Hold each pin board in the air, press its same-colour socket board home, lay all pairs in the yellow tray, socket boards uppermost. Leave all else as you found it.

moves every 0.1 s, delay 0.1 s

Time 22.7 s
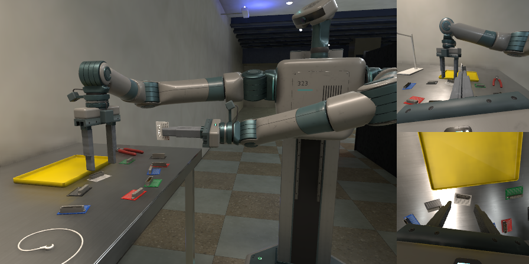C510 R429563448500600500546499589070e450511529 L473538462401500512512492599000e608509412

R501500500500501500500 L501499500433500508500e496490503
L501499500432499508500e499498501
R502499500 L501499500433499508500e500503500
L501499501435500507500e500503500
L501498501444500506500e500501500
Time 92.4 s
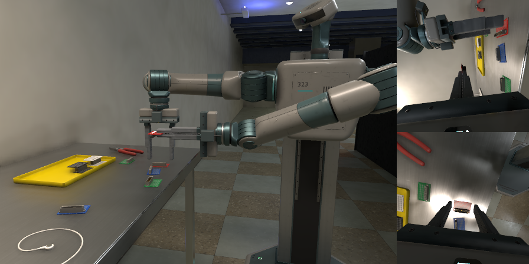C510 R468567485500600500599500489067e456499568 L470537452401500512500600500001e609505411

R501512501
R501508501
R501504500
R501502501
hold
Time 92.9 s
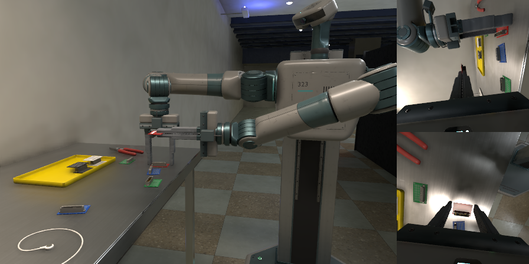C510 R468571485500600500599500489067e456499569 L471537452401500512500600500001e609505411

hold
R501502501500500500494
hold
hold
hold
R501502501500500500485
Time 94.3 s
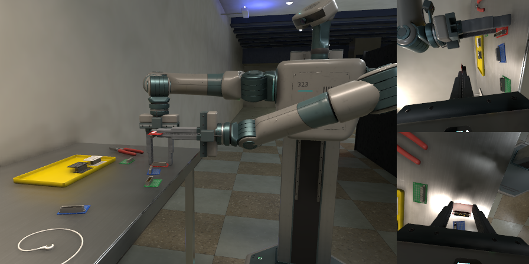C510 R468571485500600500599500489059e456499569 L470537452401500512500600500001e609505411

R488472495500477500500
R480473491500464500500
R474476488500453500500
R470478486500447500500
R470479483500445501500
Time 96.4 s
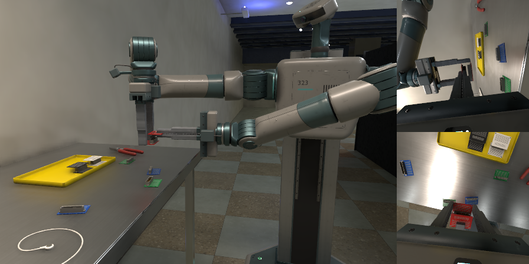C510 R462545453500600500512500599059e450503533 L470537452401500512500600500001e609504411

R502499500
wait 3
L501499501
L501500501
L501502501500499500500
L502503501
R501498501 L502503501
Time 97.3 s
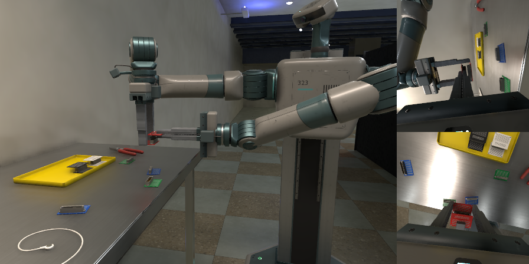C510 R462545453500600500512500599059e450503533 L470538452401500511500600500001e609505411

L501503501
L501502501
hold
hold
hold
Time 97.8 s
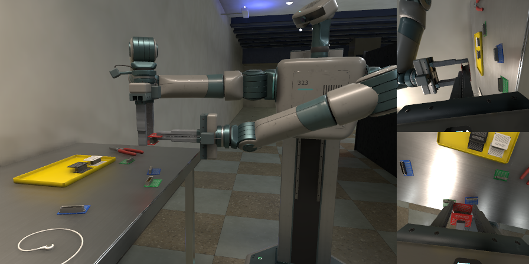C510 R462545453500600500512500599059e450503533 L470539452401500511500600500001e609506412

L501500501
L500500501500501500500
L502500501
L504500501
hold
hold
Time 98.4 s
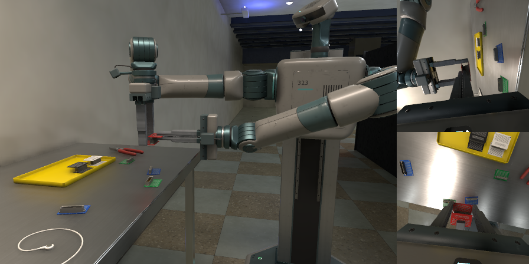C510 R462545453500600500512500599059e450503533 L471539452401499511499600500001e609507411

hold
L502501501
L501501501
L500502501
hold
L500501501
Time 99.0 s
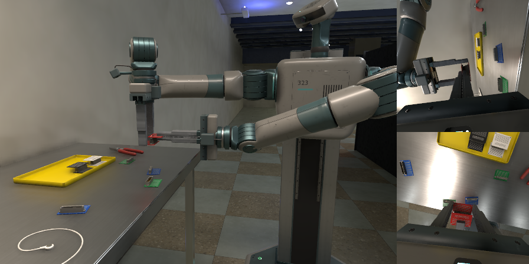C510 R462545453500600500512500599059e450503533 L470540452401499512499600500001e609507411

L501499501
L502497501500500499519
hold
L502497501
hold
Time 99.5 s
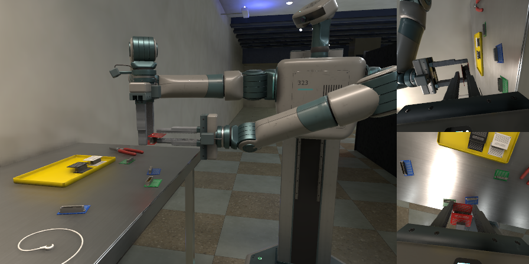C510 R462545453500600500512500599059e450503533 L470539452401500512500600500019e609507411

hold
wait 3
L502498501500500500521
hold
hold
hold
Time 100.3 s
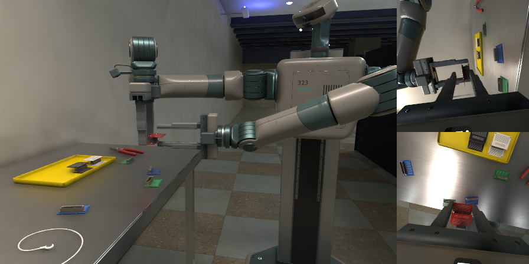C510 R462545453500600500512500599059e450503533 L471539452401500512500600500040e609506411

L501501500
L500504501
L497507501
L493505502
L490503502
L489500503
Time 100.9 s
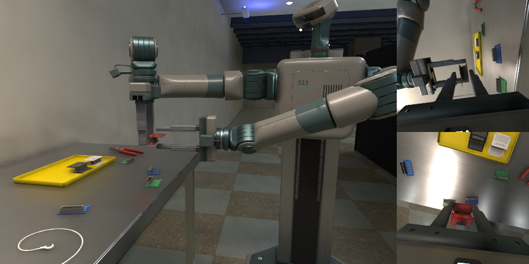C510 R462545453500600500512500599059e450503533 L469541452401500512500600500040e608508412

L492499503500500500493
L495499502
L498499501500500501464
L500500501
L501499501
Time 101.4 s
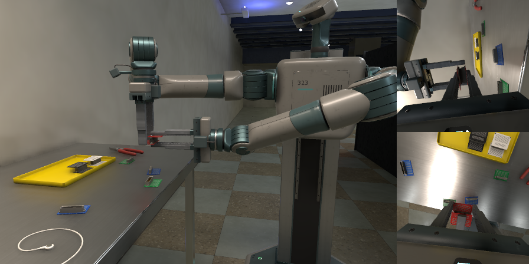C510 R462545453500600500512500599059e450503533 L466542453401500512500600500021e606510414

hold
hold
hold
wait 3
R502499501500500500510
R502499501500500500504
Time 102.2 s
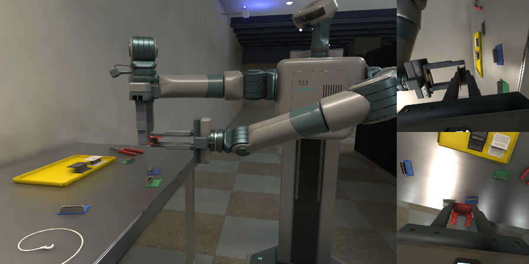C510 R462545453500600500512500599059e450503533 L466542453401500512500600500020e606511414

hold
R500500500 L501499500
R500503500
R500503500
hold
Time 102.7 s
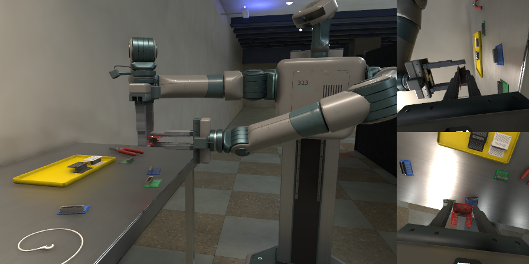C510 R462546453500600500512500599063e450503533 L465542453401499512500600500020e606511414

hold
R501499501500500500484
hold
hold
L502502501
L502507501
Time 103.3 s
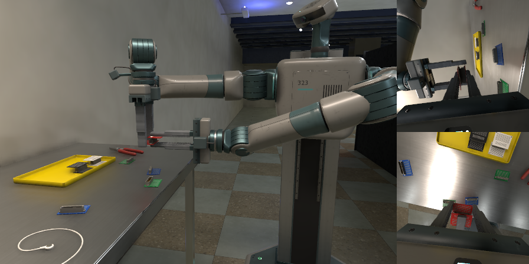C510 R462546453500600500512500599059e450503533 L465542453401500512500600500020e606511414

L502511501
L502513501
L502511501
L502509501499500498500
L502502501
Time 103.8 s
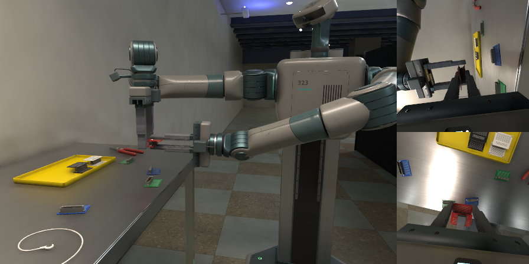C510 R461548453499600500512500599059e450504534 L465544453401498512498600501017e606515415

L502493501
L502491501
hold
hold
hold
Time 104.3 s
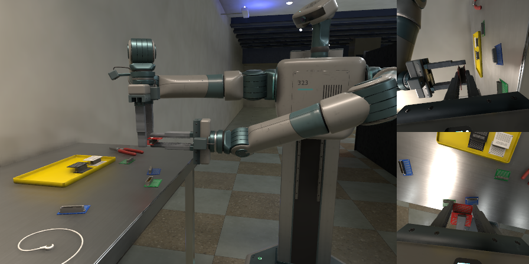C510 R462546453501600500512500599059e450503534 L465543453401499512499600500017e606511414

hold
hold
L501498501500500500512
hold
hold
hold
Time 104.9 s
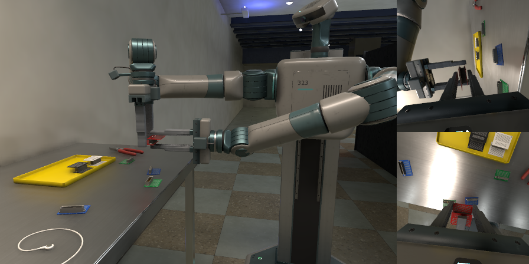C510 R461546453500600500512500599059e450503534 L465542453401499512499600500029e606511414

L503499501
L507499501
L512498500
L515497499
L515496499
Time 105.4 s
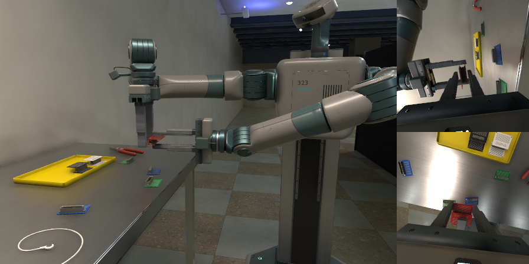C510 R461546453500600500512500599059e450503533 L468542453401500512500600500029e607511414

L510494500
L506493500
hold
hold
hold
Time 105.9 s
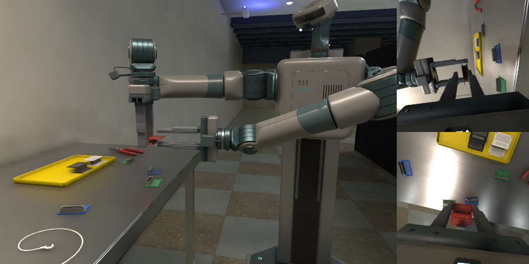C510 R461546453500600500512500599059e450503534 L471541452401500512500600500029e609508411

L501498501500500500493
hold
L501498501
hold
L502498501500500500477
hold
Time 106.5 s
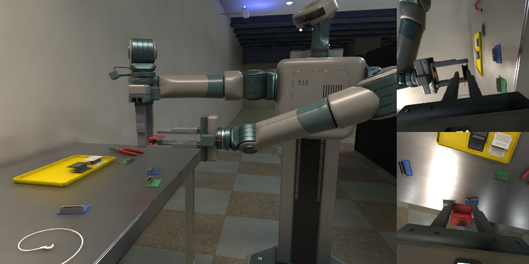C510 R461546453500600500512500599059e450503533 L471540452401500512500600500022e609508411

hold
hold
hold
L501496501
L501494501
hold
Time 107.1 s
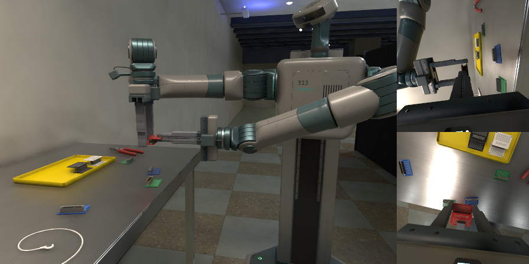C510 R462546453501600500512500599059e450503533 L471540452401500512500600500000e609507411

hold
hold
hold
L502498500
R501501501500500501510 L502500501
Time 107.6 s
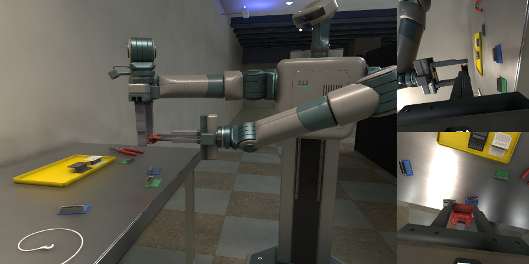C510 R462546453501600500512500599059e450503533 L471540452401501512501600500000e609506411

R501501501500500501509
hold
hold
R502498500 L501500500
R507496500
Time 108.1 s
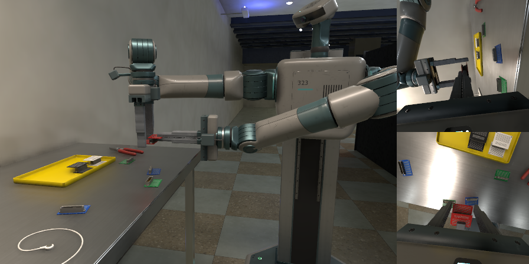C510 R461546453501600500512500599068e450503534 L471540453401500512500600500000e609507411

R512495499
R516493499
R516493498
R512494499
R507497500500500500482
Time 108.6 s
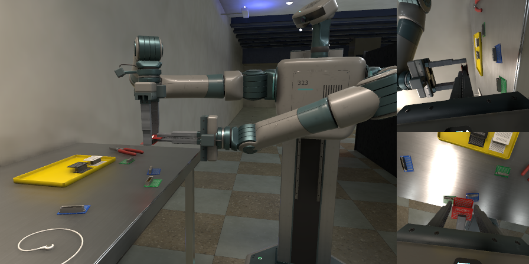C510 R466544453500600500511500599068e450503532 L471540452401500512500600500000e609508411

hold
hold
hold
L501498501500500500519
hold
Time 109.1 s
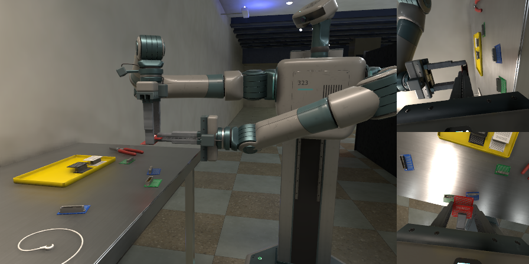C510 R467544453500600500512500599059e450503531 L471540452401500512500600500005e609508411

hold
hold
R500498501
R496498501
R490498502500501500500
R480499505500506500500
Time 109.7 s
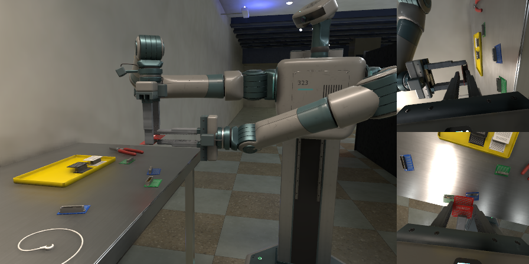C510 R466544453500600500511500599059e450503531 L471540452401500512500600500019e609507411

R470501508500513501500
R464503513500525501500
R462505516500537501500
R461506520500547501500
R461506521501553501500
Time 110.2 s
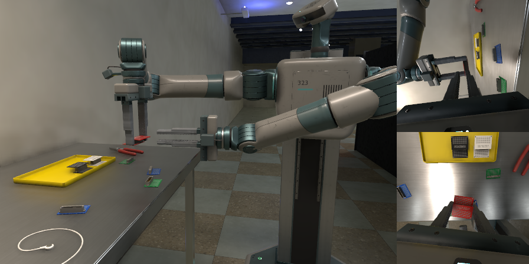C510 R452546457501600500544499590059e450503537 L470540452401500512500600500019e609507411

R461507522501555501500
R462507522501556501500
R461507523500556501500
R461507522500556501500
R461507523500556501500
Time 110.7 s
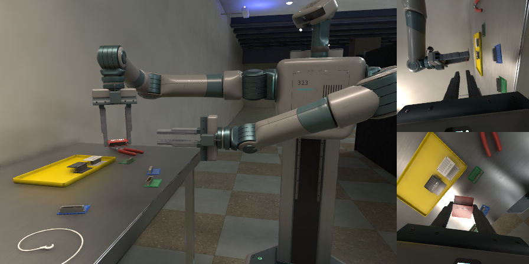C510 R435549466501600501596499527059e451502546 L471540452401500512500600500019e609507411

R462507522500555501500
R462507522501556501500
R462507522501556501500
R461507522501556501500
R461507522500556501500
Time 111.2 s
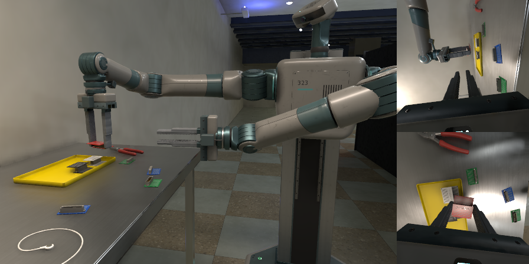C510 R417553476502600501584499445059e452502551 L471540452401500512500600500019e609507411

R461507522500555501500
R462507522500555501500
R462507521500554501500
R465508520501551501500
R472511517501542501500
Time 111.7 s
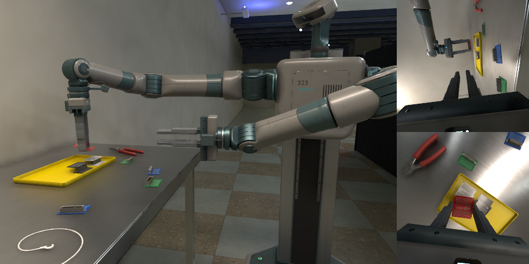C510 R400557485502600500515500401059e452502551 L471540452401500512500600500019e609507411

R480513513501530501500
R489512507500517501500
R496510503500508501500
hold
hold
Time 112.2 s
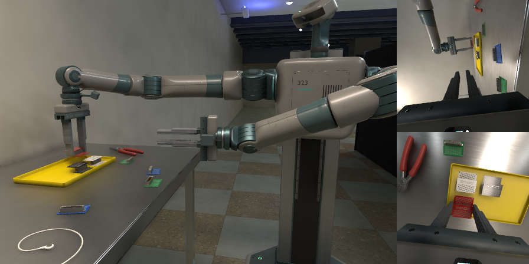C510 R392563489501600500479500402059e451503550 L471540452401500512500600500019e609507411

hold
hold
R501503500
R501508500
R501513500500501500500
R501515500
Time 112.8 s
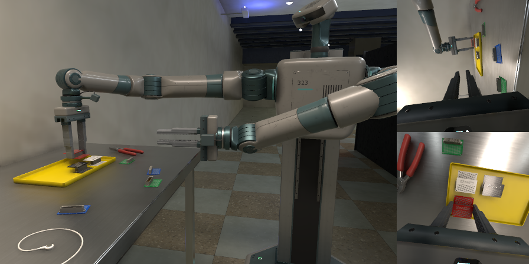C510 R392565489501600500479501402059e451504550 L471540452401500512500600500019e609508411

R502512500
R502507500
hold
R501500501500500500510
R501499501500500500508
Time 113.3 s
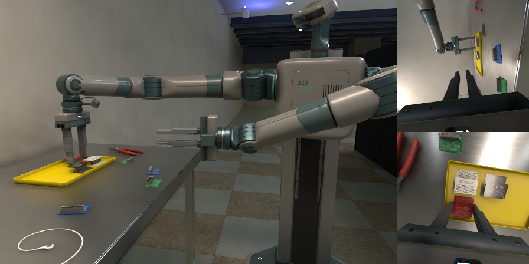C510 R392569489501600500478500402064e451504550 L471540452401500512500600500019e609507411

hold
hold
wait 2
R502493501 L499498493500499500500
R502488500 L496497483500497500500
R504478500 L491495467500494500500
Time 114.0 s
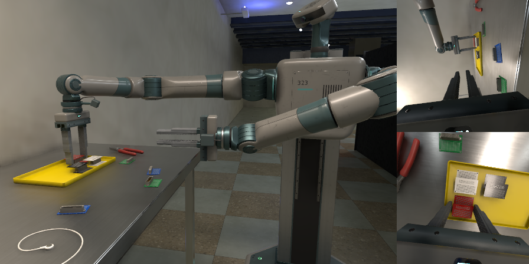C510 R392569489501600500478500402067e451504550 L470540451401500511500600500019e609508411

R508472498500499500500 L487493454500493500500
R521473494500498500500 L485492445499491500500
R534479489500496500500 L485493444499491500500
R550487483500494501500 L488494455500492500500
R561493479500493500500 L491495467500494500500
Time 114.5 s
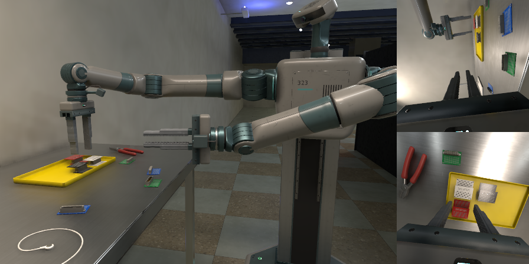C510 R400559486501600500481500402067e452502552 L464538430400500500500600500019e609508411

R569498477500492500500 L496496482
R571500476500492499500
R572500476500492499500
R571500476500492499500
R571500476499492499500
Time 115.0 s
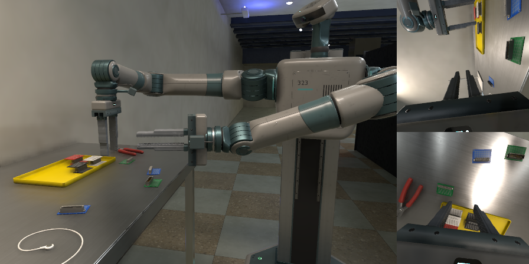C510 R429559476499600501493501400067e453501557 L462537424400500496500600500019e608508412

R571500476499492499500
R567501477500492499500
R561503479500493499500
R546507484500495499500
R531510490500497499500 L501499501
